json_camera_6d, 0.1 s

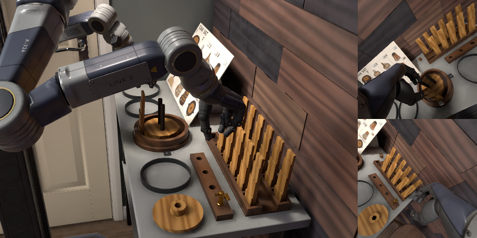R 82 28 817, -3 87 50, 84 -25 48, 26, tips 15 26 124, 24 67 125, 6 67 125, -10 40 66, -21 39 59. L -109 -114 1205, -1 88 48, -97 10 -20, 24, tips 15 -27 124, 24 -66 126, 6 -66 125, -10 -41 64, -22 -39 58. Base. Camera 703, 3 -87 -50
{"right": {"position": [0.082, 0.028, 0.817], "rotation": [-0.542, -0.429, 0.722, 0.840, -0.251, 0.481], "gripper": 0.026, "thumb": [0.015, 0.026, 0.124], "index": [0.024, 0.067, 0.125], "middle": [0.006, 0.067, 0.125], "ring": [-0.010, 0.040, 0.066], "little": [-0.021, 0.039, 0.059]}, "left": {"position": [-0.109, -0.114, 1.205], "rotation": [0.228, 0.472, -0.852, -0.974, 0.102, -0.204], "gripper": 0.024, "thumb": [0.015, -0.027, 0.124], "index": [0.024, -0.066, 0.126], "middle": [0.006, -0.066, 0.125], "ring": [-0.010, -0.041, 0.064], "little": [-0.022, -0.039, 0.058]}, "base": [0.000, 0.000, 0.000]}

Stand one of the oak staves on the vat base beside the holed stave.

{"right": {"position": [0.082, 0.028, 0.817], "rotation": [-0.542, -0.430, 0.722, 0.840, -0.251, 0.481], "gripper": 0.025, "thumb": [0.015, 0.027, 0.124], "index": [0.024, 0.067, 0.125], "middle": [0.006, 0.067, 0.125], "ring": [-0.010, 0.040, 0.066], "little": [-0.021, 0.039, 0.060]}, "left": {"position": [-0.075, -0.119, 1.201], "rotation": [0.228, 0.475, -0.850, -0.974, 0.100, -0.205], "gripper": 0.024, "thumb": [0.015, -0.027, 0.125], "index": [0.024, -0.067, 0.126], "middle": [0.006, -0.066, 0.125], "ring": [-0.010, -0.041, 0.065], "little": [-0.021, -0.040, 0.059]}, "base": [0.000, 0.000, 0.000]}
